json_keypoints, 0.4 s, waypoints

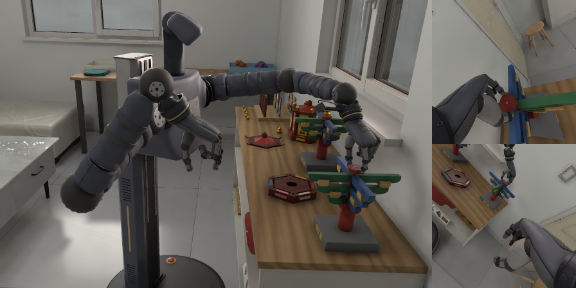R 341 -401 332, 1 0 -100, 82 57 0, 29, tips 15 16 125, 15 77 126, 7 43 74, -10 40 66, -22 39 59. L 676 -36 249, 4 0 -100, -70 71 -2, 25, tips 15 -18 125, 15 -71 126, 7 -45 62, -10 -42 56, -22 -42 51. Base. Camera 674 -1157 694, -35 87 -35, 92 38 3
{"right": {"points": [340.1, -400.8, 451.7, 320.5, -415.4, 331.7, 361.0, -387.4, 331.8], "thumb": [15.1, 15.9, 124.5], "index": [14.6, 77.0, 125.8], "middle": [6.6, 43.1, 73.8], "ring": [-10.0, 39.8, 65.5], "little": [-21.7, 39.1, 59.3]}, "left": {"points": [672.2, -36.7, 368.6, 660.8, -20.2, 248.2, 692.1, -52.0, 249.1], "thumb": [15.4, -18.4, 124.5], "index": [15.1, -70.9, 125.7], "middle": [6.6, -45.3, 62.5], "ring": [-10.1, -42.3, 56.1], "little": [-22.0, -41.8, 51.0]}, "base": [0.0, 0.0, 0.000]}

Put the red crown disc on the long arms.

{"right": {"points": [340.2, -400.5, 451.8, 320.6, -415.1, 331.7, 361.1, -387.2, 331.8], "thumb": [14.9, 16.1, 124.5], "middle": [6.6, 43.1, 73.9], "ring": [-10.0, 39.8, 65.7], "little": [-21.3, 39.6, 58.6]}, "left": {"points": [672.4, -37.2, 358.4, 666.3, -25.9, 238.2, 687.1, -47.0, 238.8], "thumb": [16.0, -30.2, 122.6], "index": [16.6, -59.9, 123.0], "middle": [6.6, -44.5, 63.1], "ring": [-10.2, -42.4, 55.9], "little": [-21.6, -41.8, 50.9]}}
